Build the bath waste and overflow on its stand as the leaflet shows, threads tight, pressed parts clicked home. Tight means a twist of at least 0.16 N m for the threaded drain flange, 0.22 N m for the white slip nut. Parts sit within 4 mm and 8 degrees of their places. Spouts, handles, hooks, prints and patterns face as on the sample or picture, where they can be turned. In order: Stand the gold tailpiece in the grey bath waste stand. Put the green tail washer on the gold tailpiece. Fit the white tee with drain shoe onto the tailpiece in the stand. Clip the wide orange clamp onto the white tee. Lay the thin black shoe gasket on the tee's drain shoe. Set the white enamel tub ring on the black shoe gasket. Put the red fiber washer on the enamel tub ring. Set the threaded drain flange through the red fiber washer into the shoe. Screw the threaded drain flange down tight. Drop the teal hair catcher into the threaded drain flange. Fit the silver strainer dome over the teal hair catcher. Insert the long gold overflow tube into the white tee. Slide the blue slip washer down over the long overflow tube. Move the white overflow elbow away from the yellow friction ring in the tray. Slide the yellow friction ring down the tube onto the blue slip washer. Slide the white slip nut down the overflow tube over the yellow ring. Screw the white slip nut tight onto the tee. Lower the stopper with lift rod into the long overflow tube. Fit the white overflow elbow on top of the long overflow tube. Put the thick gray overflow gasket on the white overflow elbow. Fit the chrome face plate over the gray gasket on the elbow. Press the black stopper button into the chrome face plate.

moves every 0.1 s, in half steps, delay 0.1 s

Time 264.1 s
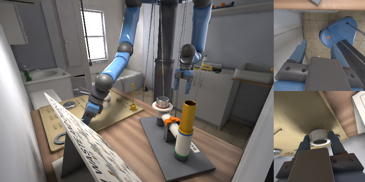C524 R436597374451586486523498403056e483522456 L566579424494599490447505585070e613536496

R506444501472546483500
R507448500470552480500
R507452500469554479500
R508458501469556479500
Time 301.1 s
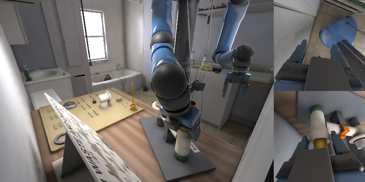C524 R539574333536586537428501569066e526509391 L627579401497599488424505564070e650536484

R501500502500466500500
R500500503500490500500
hold
hold
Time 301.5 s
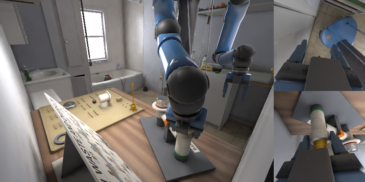C524 R539574333527586544414501551057e529499383 L627579401497599488424505564070e650536484

hold
R500500500500506500500
R500500500500530500491
R500502500500558500500
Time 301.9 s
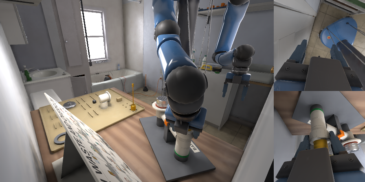C524 R540574333529586542417501555057e529500384 L627579401497599488424505564070e650536484

R498502501500580500500
R498502504498594501500
R498502504500600500500
R500502503500600500500
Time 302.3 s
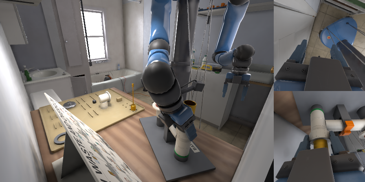C524 R539574333548586517466501594056e525516399 L627579401497599488424505564070e650536484

R501502504500598500500
R501502504500598500500
R502502503500600500500
R502502503500600500500
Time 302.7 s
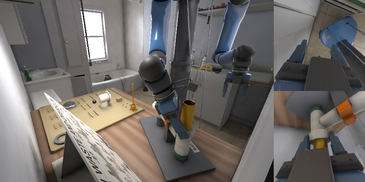C524 R539574333546586479540500592056e527531421 L627579401497599488424505564070e650536484

R502502503500600500500
R502502503500596500500
R501502502499582498500
R501502502499564498500
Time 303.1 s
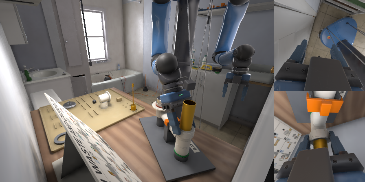C524 R539574333520586453591501541056e533537438 L627579401497599488424505564070e650536484

R501500502500536497500
hold
hold
R502500503500502500500
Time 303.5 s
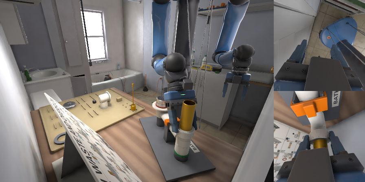C524 R539574333510586450598500520056e535538442 L627579401497599488424505564070e650536484

hold
hold
R502500503502502499510
R502500503502502499509
hold
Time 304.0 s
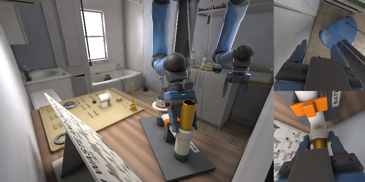C524 R539574333509586450598501519056e535538442 L627579401497599488424505564070e650536484

hold
R500500500499494498500
R499500498500466500500
R497500500500438500500
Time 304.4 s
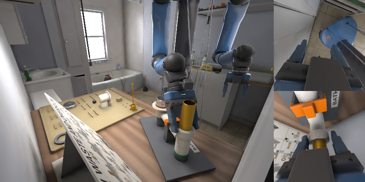C524 R540575334513586450597500525065e535538442 L627579401497599488424505564070e650536484

R498500497500418500500
R498500497500406500500
R499498498500396500500
R500498500500392500500
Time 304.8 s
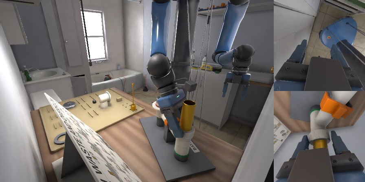C524 R539575333540586468562500579065e531536432 L627579401497599488424505564070e650536484

R499498498500392500500
R500498497500390500500
R502498499498390501500
R500500500498392501500
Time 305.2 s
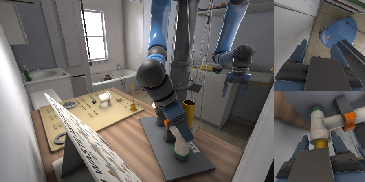C524 R539575333551586509482500598065e525524409 L627579401497599488424505564070e650536484

R501500502500406500500
R501498502500424500485
R501500502500456500500
R500500503501484502500
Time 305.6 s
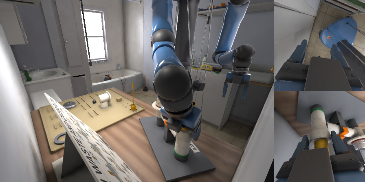C524 R540574333535586538426501567065e527507389 L627579401497599488424505564070e650536484

hold
R498500501500504500500
R500502500500530500500
R500502500498560501492
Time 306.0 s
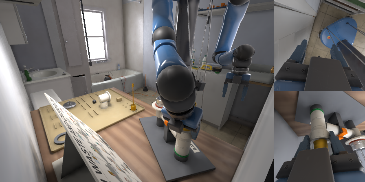C524 R539574333535586538427500568057e527505388 L627579401497599488424505564070e650536484

R501502502498586501500
R502502503500606500500
R502504503502618499500
R502504503500618500500
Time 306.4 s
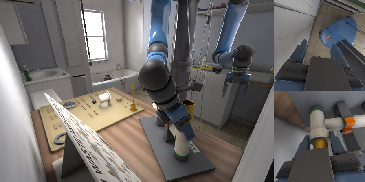C524 R539574333550586508483501599057e525520404 L627579401497599488424505564070e650536484

R502504503500608500490
R501502504500590500490
R501502504500558500490
hold
